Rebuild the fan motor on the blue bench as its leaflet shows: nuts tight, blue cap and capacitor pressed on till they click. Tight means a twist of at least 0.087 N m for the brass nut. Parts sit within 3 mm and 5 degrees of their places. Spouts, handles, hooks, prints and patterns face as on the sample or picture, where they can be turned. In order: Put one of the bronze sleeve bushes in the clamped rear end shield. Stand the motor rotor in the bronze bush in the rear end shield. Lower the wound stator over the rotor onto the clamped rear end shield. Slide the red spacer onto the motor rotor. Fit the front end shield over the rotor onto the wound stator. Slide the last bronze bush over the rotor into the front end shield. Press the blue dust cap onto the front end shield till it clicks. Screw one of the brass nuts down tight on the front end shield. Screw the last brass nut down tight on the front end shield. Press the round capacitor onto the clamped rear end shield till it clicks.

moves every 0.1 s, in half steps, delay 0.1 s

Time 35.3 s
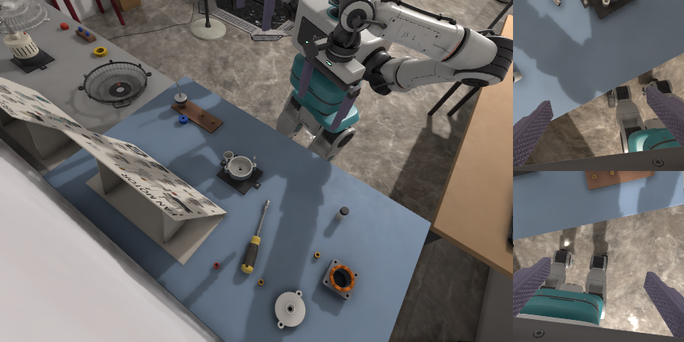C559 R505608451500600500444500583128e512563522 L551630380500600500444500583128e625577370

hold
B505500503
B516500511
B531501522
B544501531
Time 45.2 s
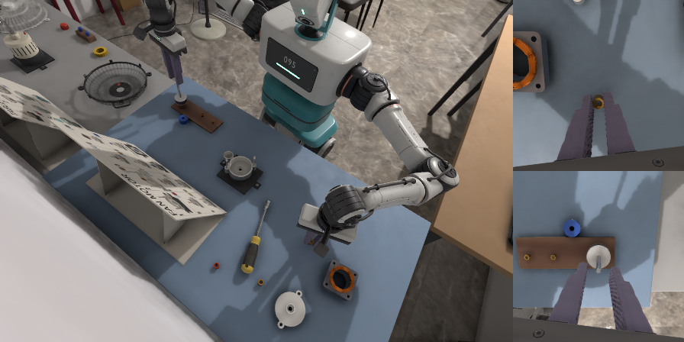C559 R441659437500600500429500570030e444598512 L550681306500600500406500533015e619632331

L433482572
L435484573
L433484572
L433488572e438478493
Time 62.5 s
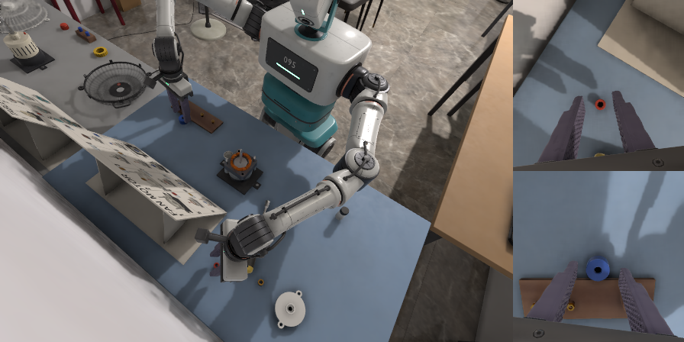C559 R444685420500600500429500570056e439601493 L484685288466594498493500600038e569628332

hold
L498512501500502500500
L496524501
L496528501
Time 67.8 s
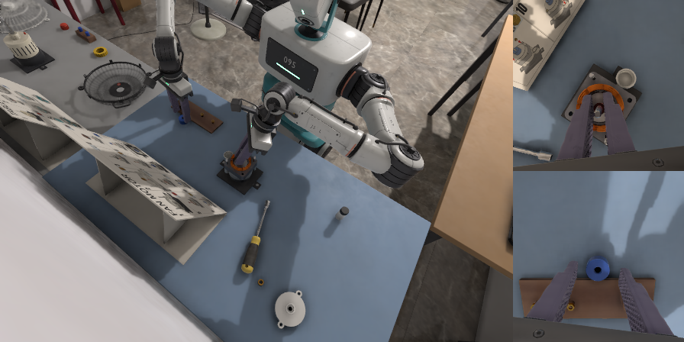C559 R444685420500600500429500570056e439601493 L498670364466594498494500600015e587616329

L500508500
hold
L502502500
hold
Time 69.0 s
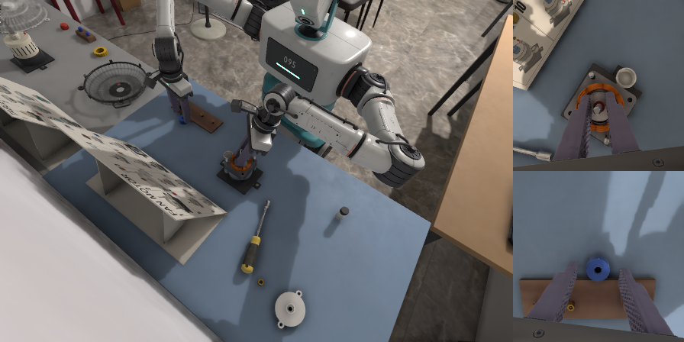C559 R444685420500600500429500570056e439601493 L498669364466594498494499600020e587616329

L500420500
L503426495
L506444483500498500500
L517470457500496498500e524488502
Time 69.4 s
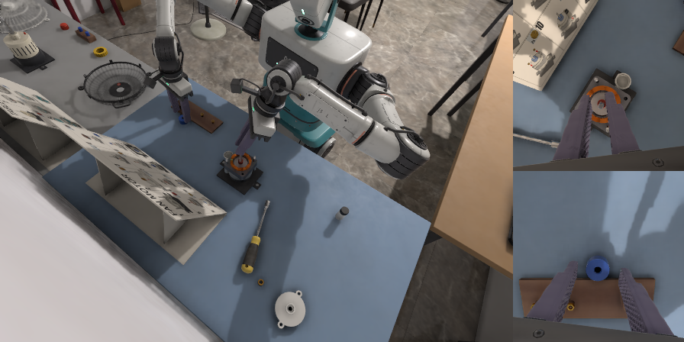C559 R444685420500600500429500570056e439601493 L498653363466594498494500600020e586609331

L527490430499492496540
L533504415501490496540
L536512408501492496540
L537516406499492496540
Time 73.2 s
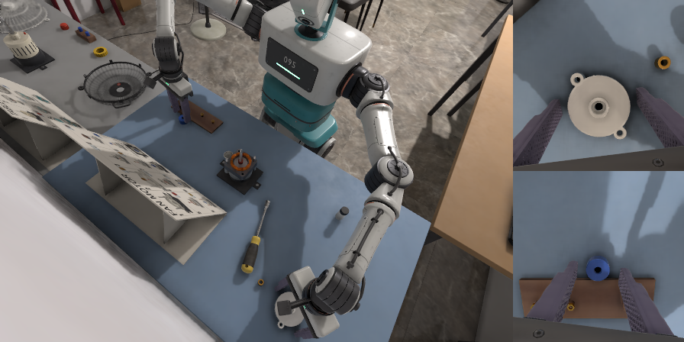C559 R444685420500600500429500570056e439601493 L534692261484599493460500592101e588628328

L500500500500500500460
L500500500500500500490
L500490502500500500490
L499472504500500500490
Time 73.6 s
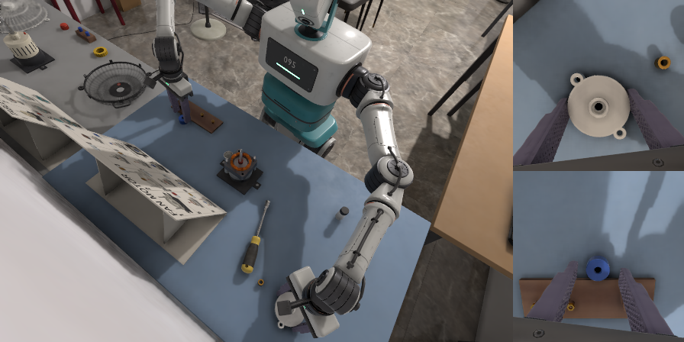C559 R444685420500600500429500570056e439601493 L534691261484599493460500592078e588628328

L493456521500504500500
L482448549500510500500
L473448572500516500500
L470452583502518500500e540480504
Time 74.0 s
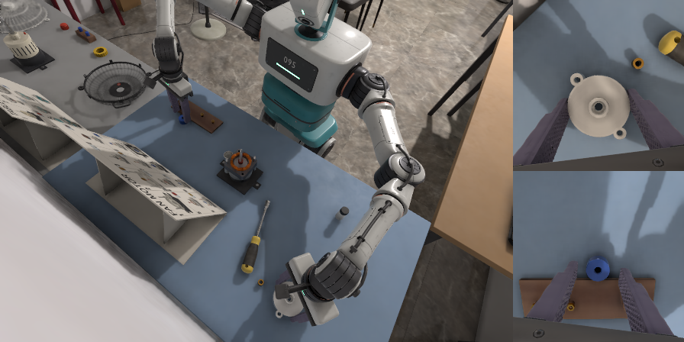C559 R444685420500600500429500570056e439601493 L532682269484598493465501594078e593625327

L469456587502520500500e530480503
L468460589502520500500e522484503
L466462589502520500500e512486503
L466462591502520500500e505484503
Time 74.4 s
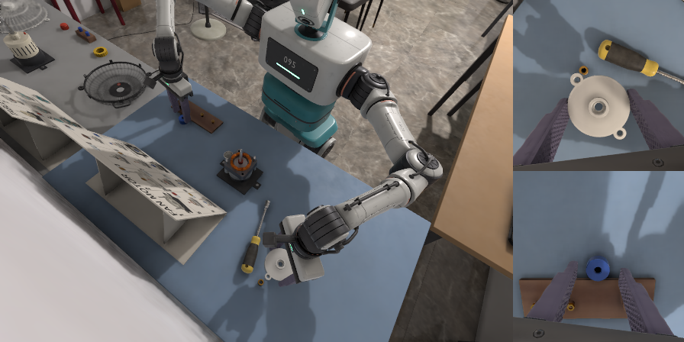C559 R444685420500600500429500570056e439601493 L525672288483598495479501598078e601621328

L466464591502520500500
L466466591502520499500
L464466590502520500500
L466468591502520500500
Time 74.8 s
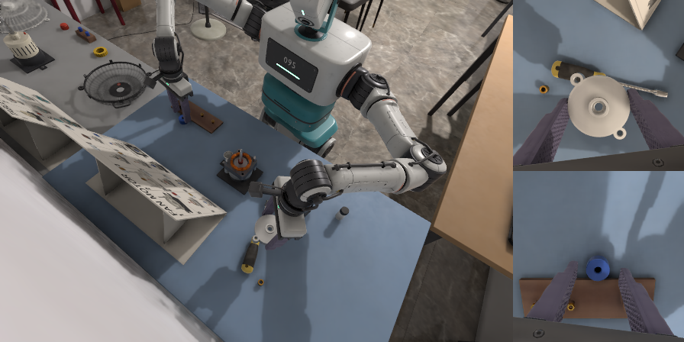C559 R444685420500600500429500570056e439601493 L518664308483599498494501600078e600618329

L466468591502520500500
L466468591500520500500e472476504
L465470592500520500500
L465472592502520500500
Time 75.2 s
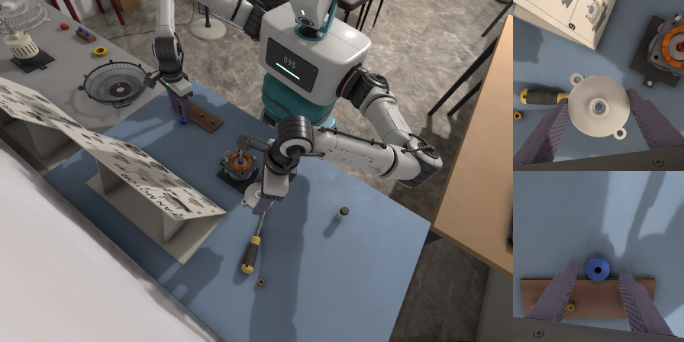C559 R444685420500600500429500570056e439601493 L511657329483598501510501600078e596614329

L466474591502520500500
L465476592502522500500
L466480591500520500500e454478512
L467486585500518500500e454478514
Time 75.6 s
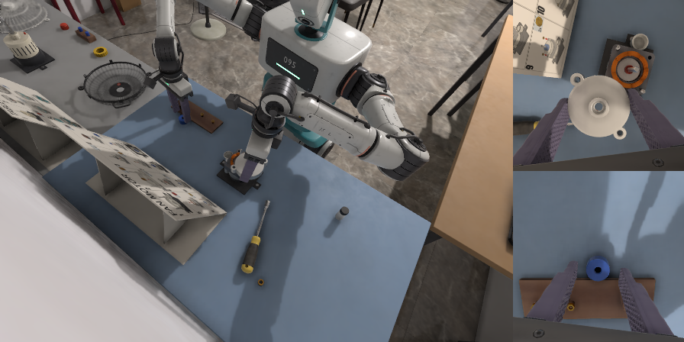C559 R444685420500600500429500570056e439601493 L504652350483598504525500597078e586610331

L475496570502516500500e463490510
L482506547502512500500e474498506
L490510526e487500503
hold
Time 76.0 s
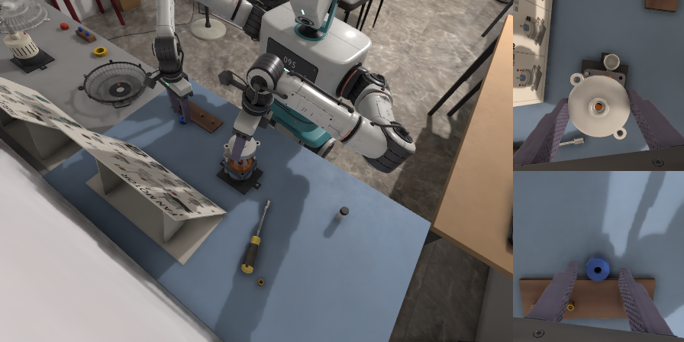C559 R444685420500600500429500570056e439601493 L499652364484599506535500594078e578607333

hold
hold
L500500500
L500502500
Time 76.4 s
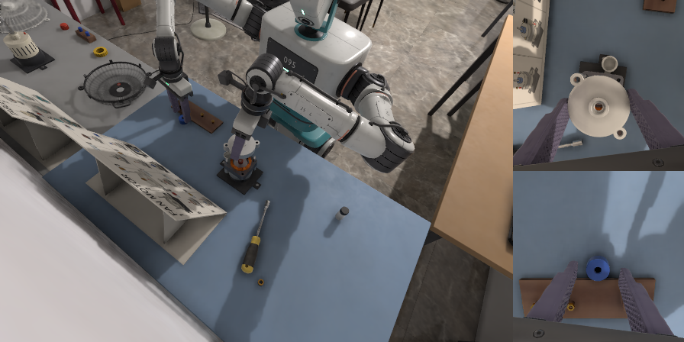C559 R444685420500600500429500570056e439601493 L499652364484598506535500594078e577607333

L500516500
L500530502500502500500
L500530502
L500522500
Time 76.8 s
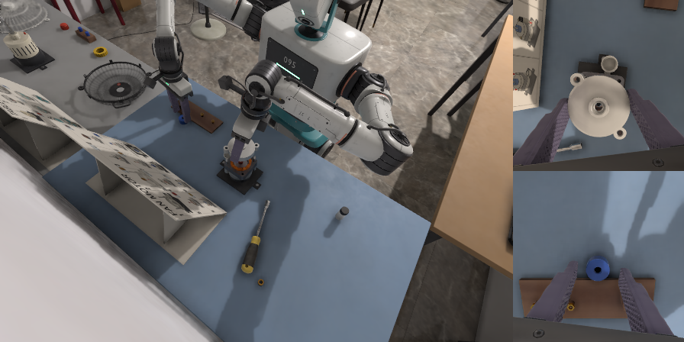C559 R444685420500600500429500570056e439601493 L499657364484598506536500593078e577609333

L500522500
L500524500
L500526498
L500526498
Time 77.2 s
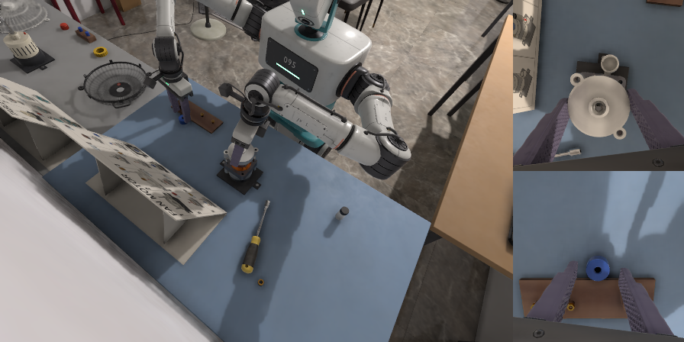C559 R444685420500600500429500570056e439601493 L499662364484598506536500593078e578612332

L500522500
L502520500
L502524500
L500528500
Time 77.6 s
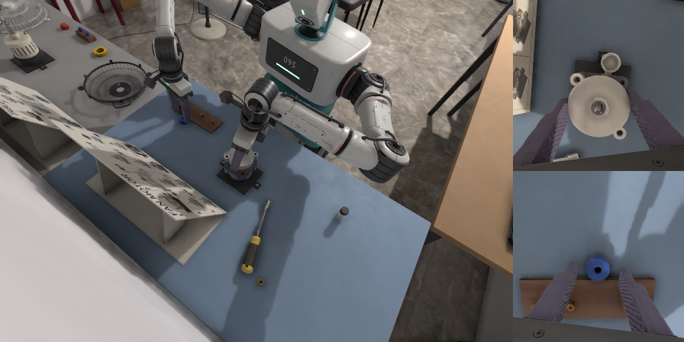C559 R444685420500600500429500570056e439601493 L499667364484598506536500593078e578615331

L500526500
L500520500
L500510500
hold
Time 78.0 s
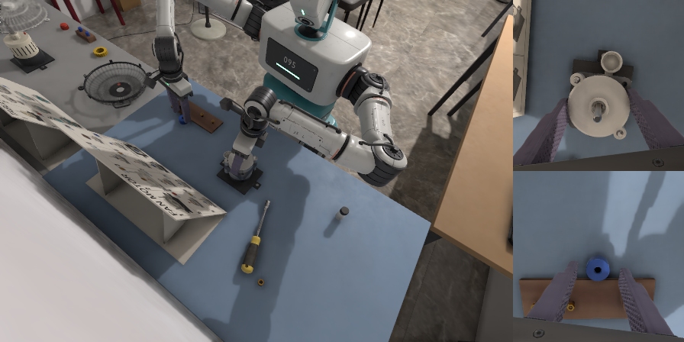C559 R444685420500600500429500570056e439601493 L499672364484598507536500593078e579617330

hold
L500502500500500500513
hold
hold
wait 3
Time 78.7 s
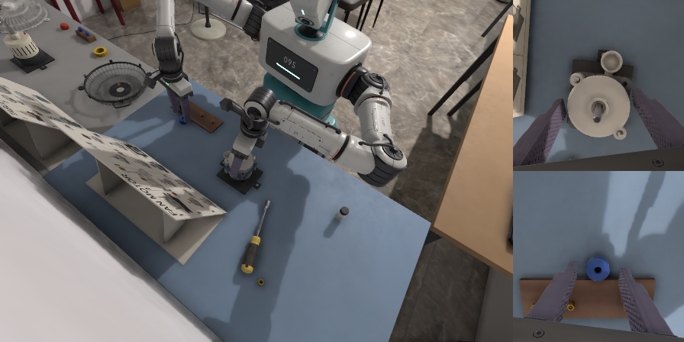C559 R444685420500600500429500570056e439601493 L499673364484598507536500593091e579618330

L500488500e501486502
L500468500
L503458495
L511458482500498500500
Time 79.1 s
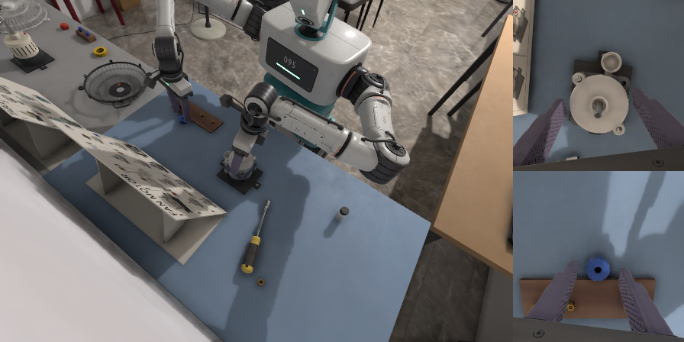C559 R444685420500600500429500570056e439601493 L499668364484598507536500593091e579615331

L522466460500494500500
L534480434500492500500
L540492417500490500460
L543500407500488500460
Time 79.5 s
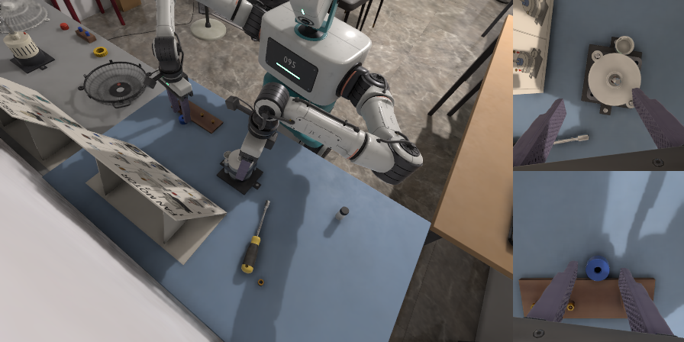C559 R444685420500600500429500570056e439601493 L505662353483598506532500595091e585614330

L539506405500488500460e550510496
L535510406499488498500e537504499
L529512404498488500500
L524514401498488500462
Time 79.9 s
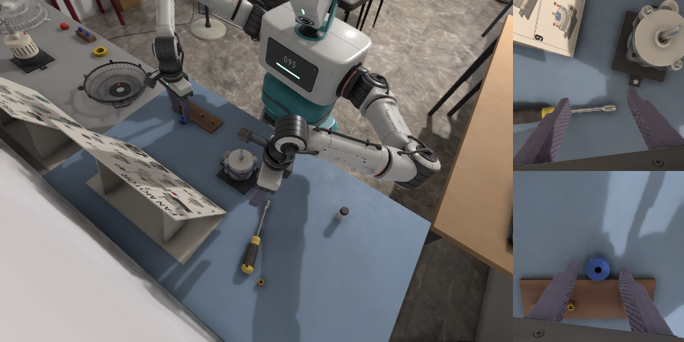C559 R444685420500600500429500570056e439601493 L512663332483598504523499597066e596616329

L522516400498488500500
L516518401498488500500
L511522402500488500500
L507526401498490500500
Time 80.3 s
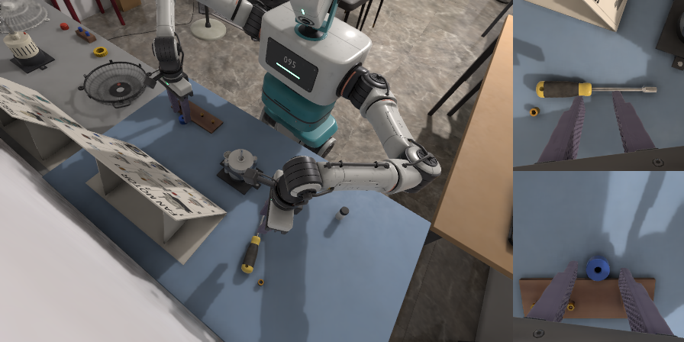C559 R444685420500600500429500570056e439601493 L516667309483599503514499599039e598619328

L503528402498490501500
L499532403498488501500e461502501
L494538412498490500500
L492542424498492500500
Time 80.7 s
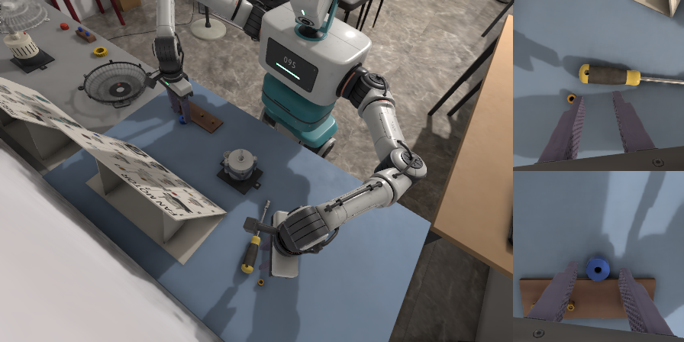C559 R444685420500600500429500570056e439601493 L517674288483598502506499600039e591621328

L492544447498494500500
L494542472496496501500
L496530491
L497512497
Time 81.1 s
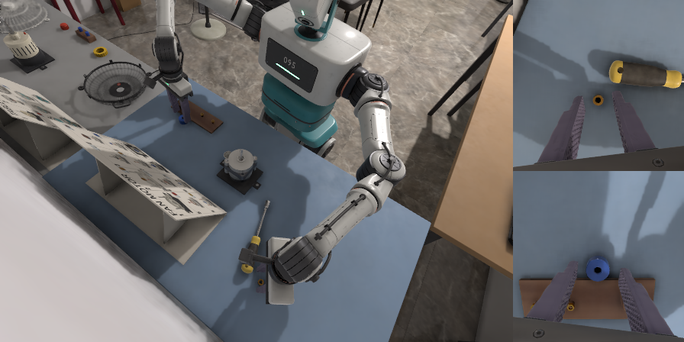C559 R444685420500600500429500570056e439601493 L516684278483599501502500600039e582625329

L498502500
L498500500500500500500
hold
hold
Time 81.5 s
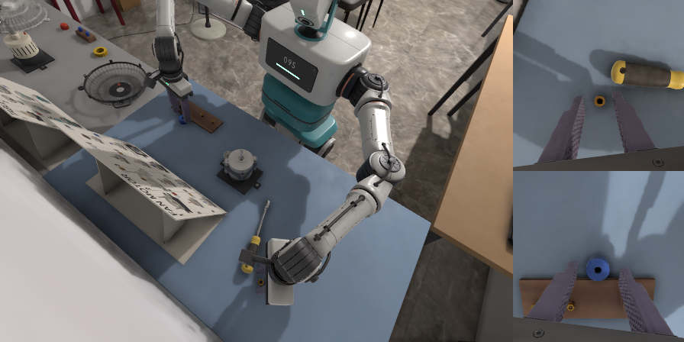C559 R444685420500600500429500570056e439601493 L515684278483598500502500600039e582626329

L500512502
L498524501
L498526500
L500522500
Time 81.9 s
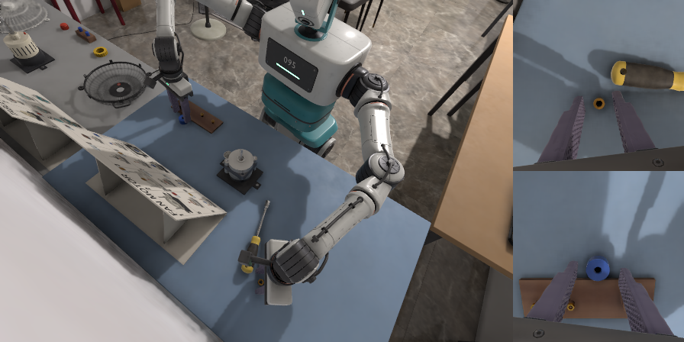C559 R444685420500600500429500570056e439601493 L515688278483598500502500600039e582627329

L500514500
hold
L500500500
L500500500500500500462
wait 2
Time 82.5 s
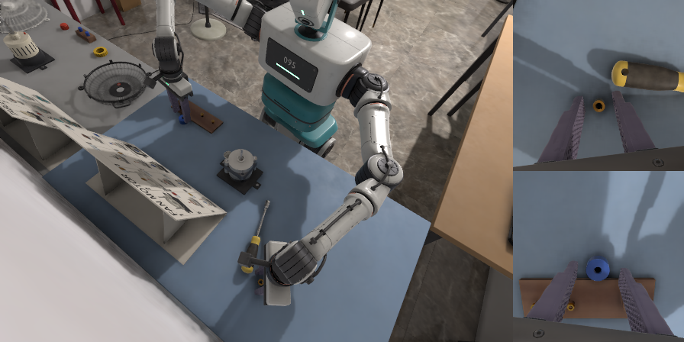C559 R444685420500600500429500570056e439601493 L515690278483598500502500600039e582629328

hold
hold
hold
L500496500
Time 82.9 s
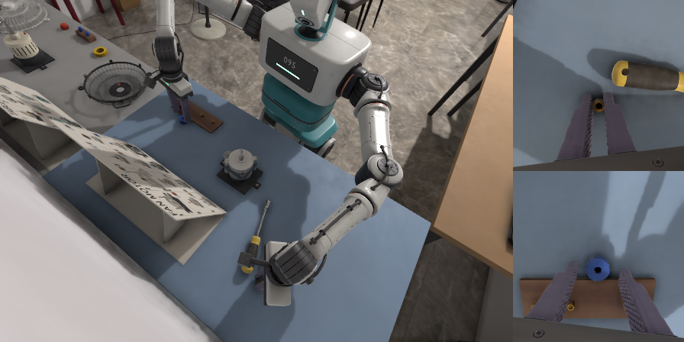C559 R444685420500600500429500570056e439601493 L515690278483598500502500600015e582629328

L500478500
L500458502
L497438512
L493428527
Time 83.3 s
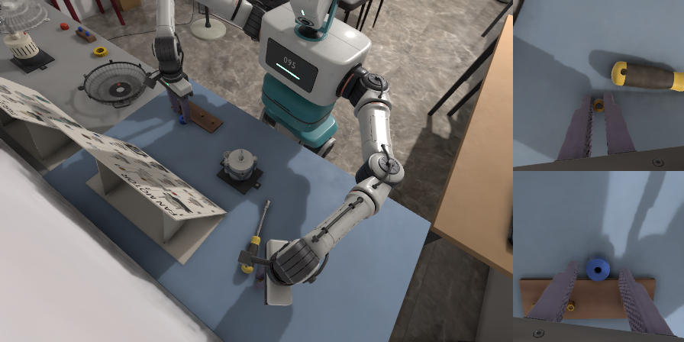C559 R444685420500600500429500570056e439601493 L515685278482598500502500600015e582626329

L489432555e527464500
L485440581
L482450592
L481458598
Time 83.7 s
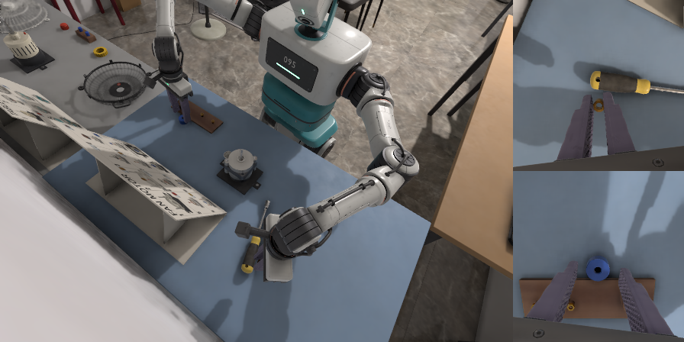C559 R444685420500600500429500570056e439601493 L513671289482598499502501600015e588619329

L478462602
L477464604
L477468604e495476505
L477468604
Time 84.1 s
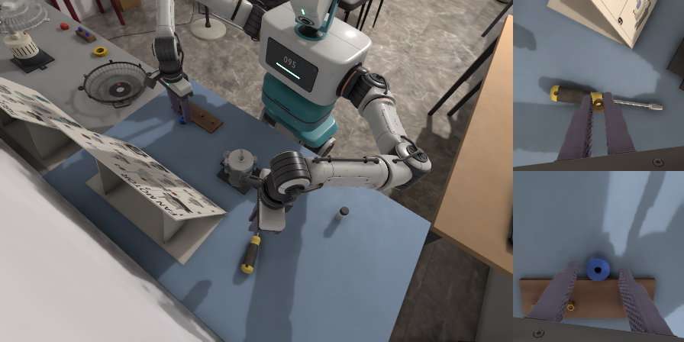C559 R444685420500600500429500570056e439601493 L509662312482598499502501600015e591616329

L477470604
L477474604
L477476604
L477478605
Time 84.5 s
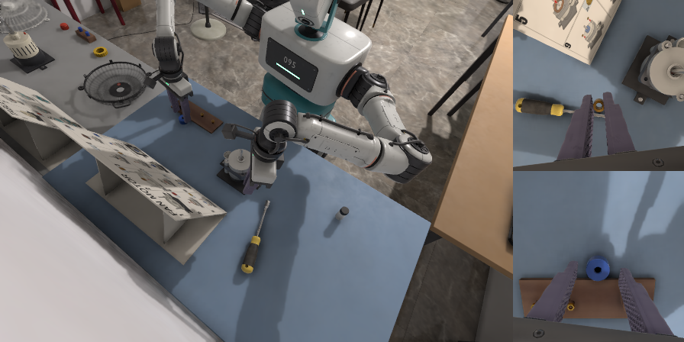C559 R444685420500600500429500570056e439601493 L504655335482598500502501600015e588612330

L477482604e462472513
L480486594e463472516
L483496572
L488502549
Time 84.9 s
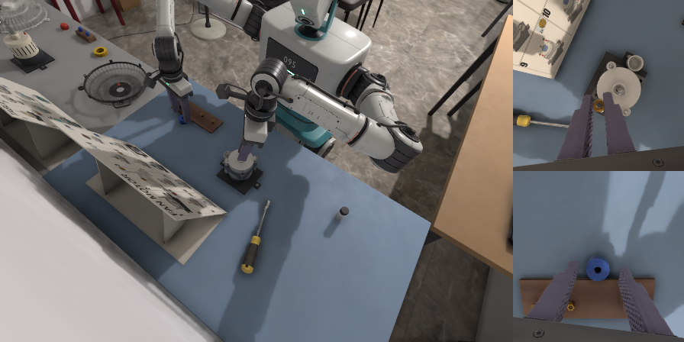C559 R444685420500600500429500570056e439601493 L500651357483598500502501600015e580606333

L494504523
L499502506
hold
hold
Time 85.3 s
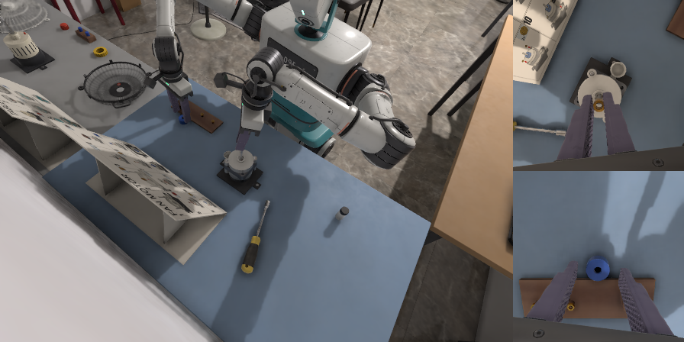C559 R444685420500600500429500570056e439601493 L499651364483598501502500600015e577605334

hold
R500504500500496500500 L500508500
R500508500500490500500 L500518500
R500512500500484500500 L500522500
R500516500500482500500 L500520498
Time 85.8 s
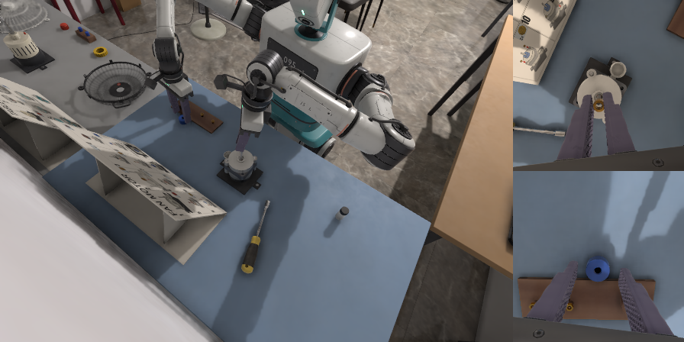C559 R444686420500600500426500567056e438601493 L499653364483598501502500600015e577606334

R502522500 L500524500
R502524500 L500532500
R500516498 L500536500
L500534500
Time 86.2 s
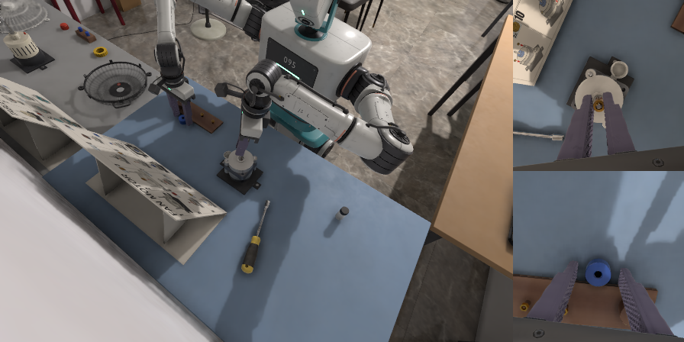C559 R445690420500600500421500561056e438603492 L499659364483598501502500600015e577609333

L500528500
L500520500
L500518500
L500520500
